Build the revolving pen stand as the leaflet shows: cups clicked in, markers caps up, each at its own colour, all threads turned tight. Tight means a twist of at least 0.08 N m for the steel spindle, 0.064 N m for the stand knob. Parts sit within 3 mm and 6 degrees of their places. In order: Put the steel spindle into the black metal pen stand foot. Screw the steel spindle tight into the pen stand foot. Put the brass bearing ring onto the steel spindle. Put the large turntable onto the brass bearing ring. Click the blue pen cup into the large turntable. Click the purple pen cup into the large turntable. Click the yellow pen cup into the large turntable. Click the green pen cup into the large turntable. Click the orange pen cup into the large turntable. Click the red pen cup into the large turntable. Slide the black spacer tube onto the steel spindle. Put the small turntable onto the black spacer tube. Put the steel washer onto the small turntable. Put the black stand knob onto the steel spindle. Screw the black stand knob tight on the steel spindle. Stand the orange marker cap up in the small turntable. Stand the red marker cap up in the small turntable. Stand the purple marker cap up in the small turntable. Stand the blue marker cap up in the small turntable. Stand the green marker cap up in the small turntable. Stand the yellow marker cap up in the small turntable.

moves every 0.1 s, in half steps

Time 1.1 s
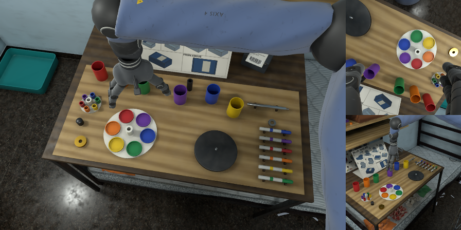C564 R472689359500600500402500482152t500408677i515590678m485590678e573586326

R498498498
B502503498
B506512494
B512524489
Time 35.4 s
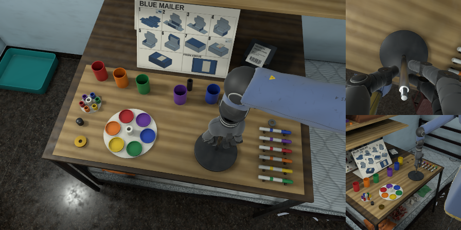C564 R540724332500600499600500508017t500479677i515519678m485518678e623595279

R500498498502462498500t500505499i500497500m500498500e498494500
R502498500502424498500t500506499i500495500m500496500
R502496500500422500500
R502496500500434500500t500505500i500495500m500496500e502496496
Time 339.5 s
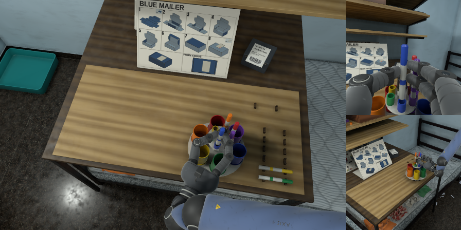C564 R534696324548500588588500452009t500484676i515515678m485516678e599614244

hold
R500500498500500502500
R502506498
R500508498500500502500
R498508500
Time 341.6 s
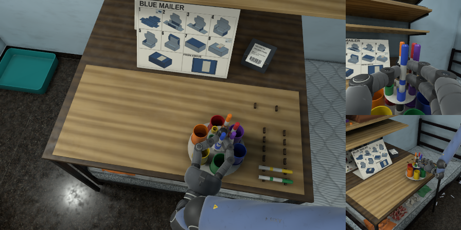C564 R537704323543500590590502457009t500484676i515515678m485515678e594611248

R528498496500482500500e466426523
R526498502500482500500e458446523
R525498506498484500500e469468518
R518496505498490500500e485490509
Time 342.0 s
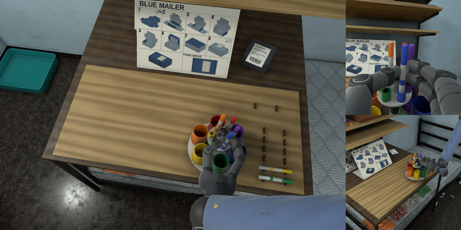C564 R543704324528500596596502472009t500484676i515516678m485515678e585597254

R510496503498496500500e498506502
Re502512498
hold
Rt500507498m500493497
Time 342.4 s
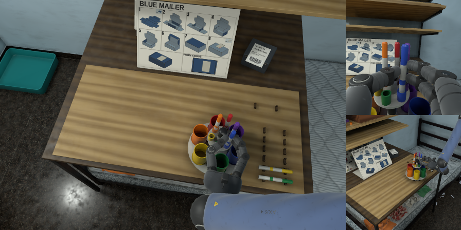C564 R544704324526501597597502474009t500484676i515515678m485515678e586597253

hold
hold
hold
hold
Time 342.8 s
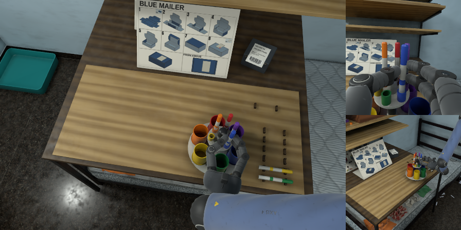C564 R544704324526501596596502474009t500484677i515515678m485515678e586598253

hold
hold
hold
hold
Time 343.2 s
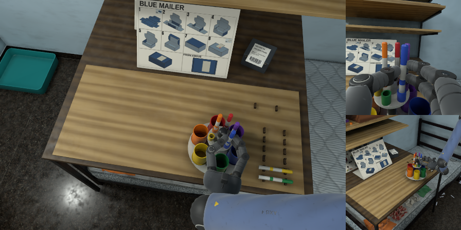C564 R544704324526501596596502474009t500484677i515515678m485515678e586598253

hold
hold
hold
Rt500505498i500495499m500495498
Rt500502499i500498499m500498499e498506502
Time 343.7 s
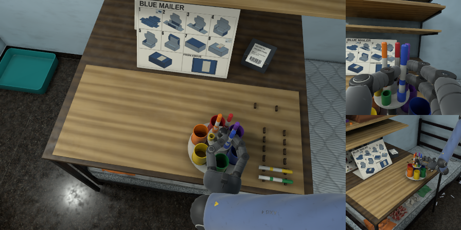C564 R544704324526501596596502474009t500484677i515515678m485515678e586598253

Rt500499500i500501500m500501500e500510500
R498498498502500500500t500498500i500502500m500502500
Rt500496500i500503500m500503500
Ri500503500m500503500
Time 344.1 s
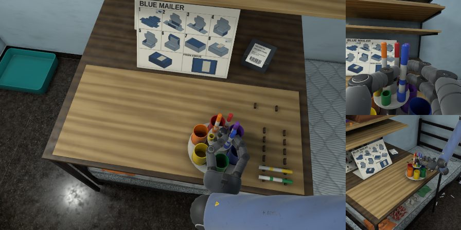C564 R544704324526501596596502474013t500482677i515518678m485517678e588599253

Rm500502500
Rt500497501
R496498496t500497501e496502504
R494500476498500504500t500496501e523522486
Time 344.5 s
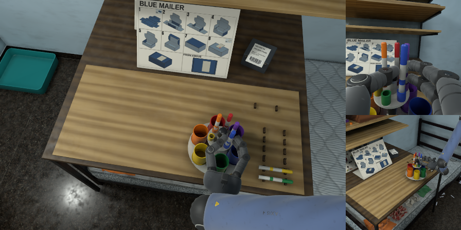C564 R544704324526501596596502474017t500480677i515520679m485519678e588600252

R495502456497504510500e557546462
R509508455490512531500t500499500e570544443
R522518466484520553500t500501500e566516443
R532524476479526562500e550474444
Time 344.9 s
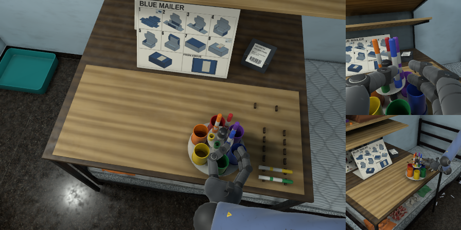C564 R547707316534515593591522464019t500478677i515520679m485519678e604609239

R541528479473528566500t500501499e537422453
R553534482467528563500e530402450
R557538484460526557500e537414437
R553538488456524551500e552454418
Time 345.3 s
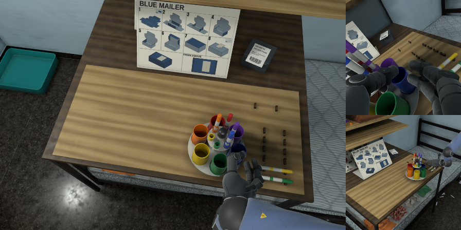C564 R560717312538552577563547438018t500479676i515520679m485519678e615597225

R561538489453524548500e575524396
R569540489453526546500e573570400
R575544488451532546500e551580428
R577546490447538546500e523552464
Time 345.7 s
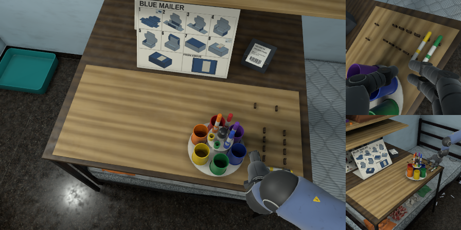C564 R575728309526585545530537412019t500479676i515520679m485519678e628607207

R574546491447542544500
R568542493451546542500
R556536492460540533500e486512527
R546528493474528522500e488508525
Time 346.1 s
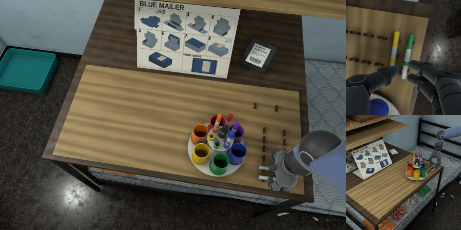C564 R589738306505600506492507401019t500479676i515520679m485519678e627611209

R528514496487514511500
hold
R500500496
hold
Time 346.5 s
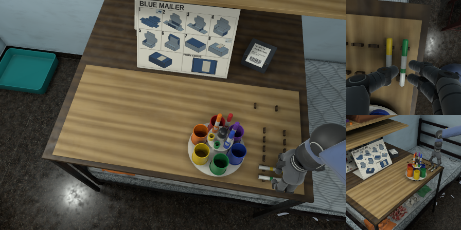C564 R593741305500600500486500401019t500479676i515520679m485519678e626612211

hold
hold
R506498498500502500500
R514502497
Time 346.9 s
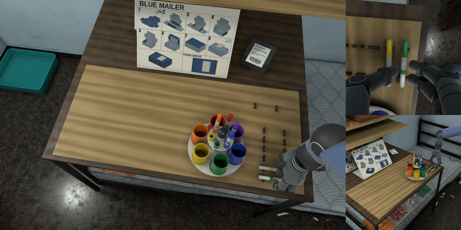C564 R594741305500600500485500401019t500479676i515520679m485519678e626612210

R510510497500502500500
R502516498
R498520498
R498520498500500500500
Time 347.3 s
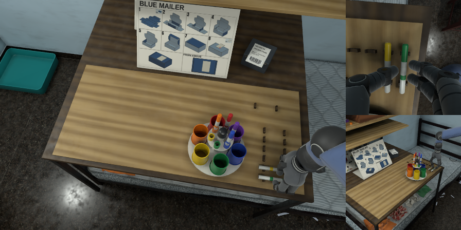C564 R595745305500600500485500401019t500479676i515520679m485519678e626614211

R498520498
R498518498
R498514498
R496508498
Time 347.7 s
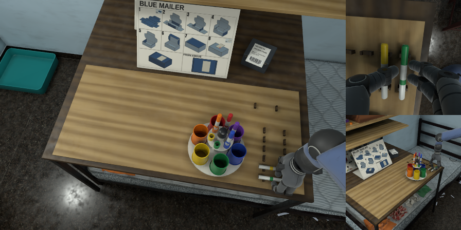C564 R596750305500600500484500401018t500479676i515520679m485519678e626617211

R496502498
R498500500t500499501
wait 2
Rt500502501i500495500m500496500
Rt500504501i500494500m500495500
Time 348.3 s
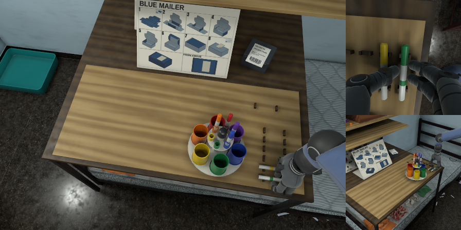C564 R595750305500600500485500401015t500481676i515519679m485519678e626617211

Rt500504500i500494499m500495500
Rt500506500i500499499m500501500
Rt500503499i500496499m500498499
Rt500505497i500494498m500495498
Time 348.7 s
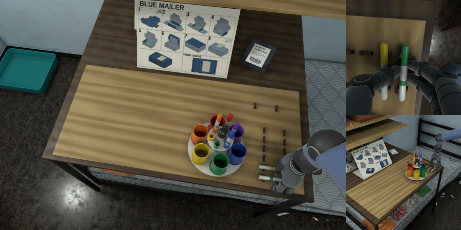C564 R595750305500600500485500401011t500484677i515517679m485517678e626617211

Rt500507496i500491497m500492497
hold
hold
hold
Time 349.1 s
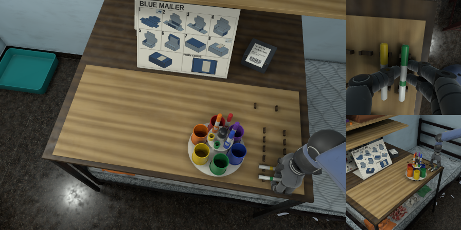C564 R595750305500600500485500401010t500484676i515516678m485516678e626617211

R498490498m500494498
R498470498502496498500
R496448498508490495500
R488424497525474486500e528464446
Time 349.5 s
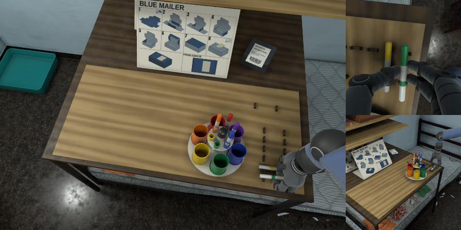C564 R595743305503600505491506401010t500484676i515516678m485516678e627614209

R479408493540456475500e540454417
R467396494548450466500
R458392499551452462500
R452394504551456460500
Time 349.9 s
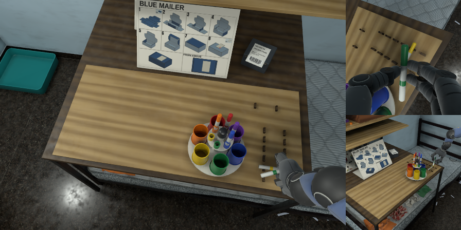C564 R588720306519588544532537413010t500484676i515515678m485516678e635606191

R448392506551462458500
R442394506547470456500e513500457
R432402507545476455500e505504488
R413424514538478451500e491508535
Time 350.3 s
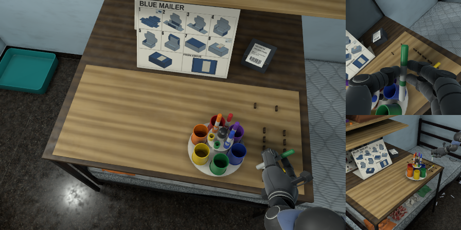C564 R575697308530559575564546438009t500484676i515515678m485516678e638605183

R397448518532480449500e477512570
R399474520523486454500e461510595
R409494517517492461500e448500612
R409500517515494463500e439500619
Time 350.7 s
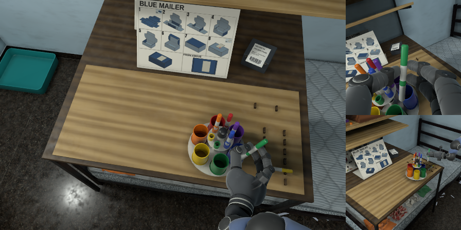C564 R556692313537535586583530452009t500484676i515515678m485516678e630607202

R401502515517496457500e424522634
R393502518519498453500e407534649
R400506527521502452500
R418514532521508456500
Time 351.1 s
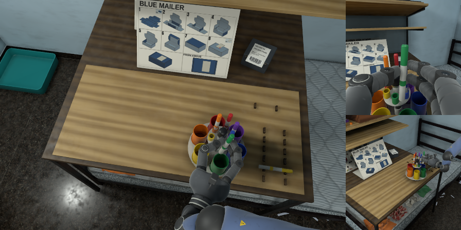C564 R536692318545509589589507454009t500484676i515515678m485516678e613617229

R454520533516508471500
R495520536507504487500
R510512527
R505502510502500498500
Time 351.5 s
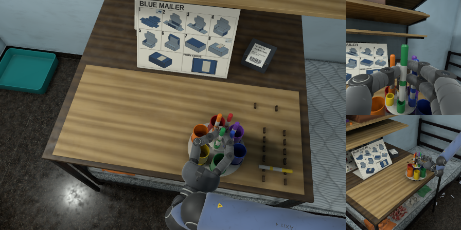C564 R535695324548500588588501452009t500484676i515515678m485516678e603622241

hold
hold
hold
hold
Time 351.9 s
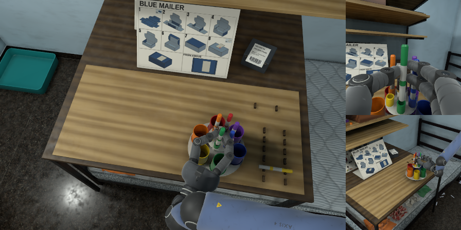C564 R535696324548499588588500452009t500484676i515515678m485516678e602622241

R496500498
R496504500500500502500
R498506502
R498508500
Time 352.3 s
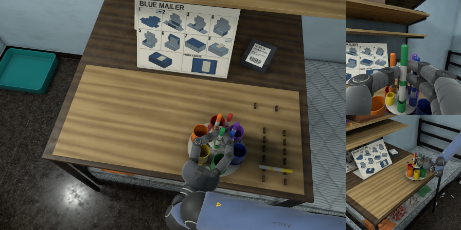C564 R535697325548500588588501452009t500484676i515515678m485516678e602622242

R498508498
R496508498
R496508500
R498508498
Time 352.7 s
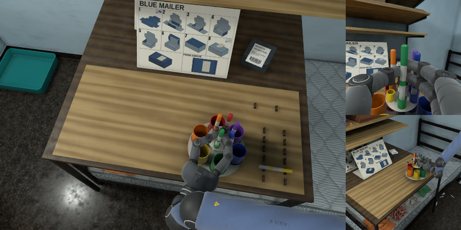C564 R535700325548500588588501452009t500484676i515515678m485516678e601623243

R498508498
R498508498
R498508498
R498510498e493496509
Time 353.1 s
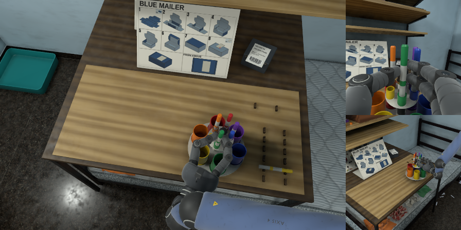C564 R535702325548500588588501452009t500484676i515515678m485516678e600624243

R498510498
R496508498
R496504498
hold
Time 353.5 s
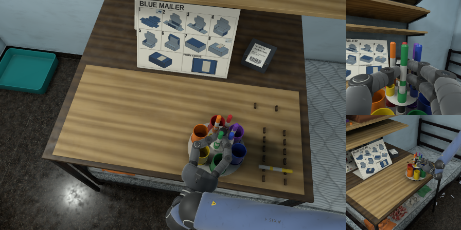C564 R535704325548500588588501452009t500484676i515515678m485516678e599624244

hold
hold
R504498496500496500500
R510498493500490500500
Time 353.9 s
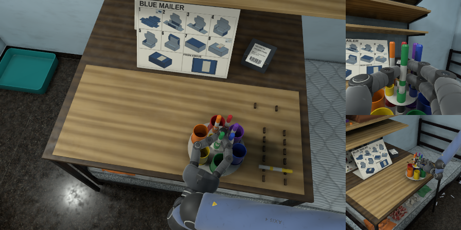C564 R536704324546500589589501454009t500484676i515515678m485515678e599623245

R516498493500486500500
R522498494500484500500e475430520
R524498498500484500500e468432524
R526498500498486500500e460434525
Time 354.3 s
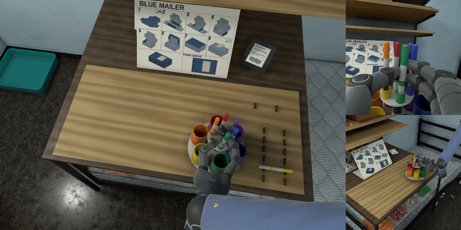C564 R540704324533499594594502467009t500483676i515515678m485515677e592607250

R522498504498488500500e460448525
R519498507498492500500e463464521
R510498505500496500500e479486514
R506498504500498500500e492500507
